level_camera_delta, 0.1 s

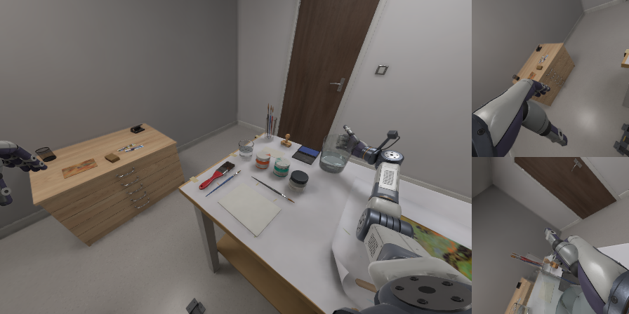R 462 366 662, -89 0 46, 46 11 88, 0, tips 64 96 80, 23 47 66, 5 47 61, -12 48 65, -30 53 81. L -503 264 269, 0 100 0, 34 0 -94, 96, tips 15 12 123, 21 -106 124, 4 -106 125, -13 -107 122, -28 -104 102. Base. Head -20 36. Camera 1445, 0 58 81, 100 0 0

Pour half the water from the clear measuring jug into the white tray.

R499472503494500503500t500500500i500501498m500500500r500500500l500499500 L499500499500500500500 B500500500
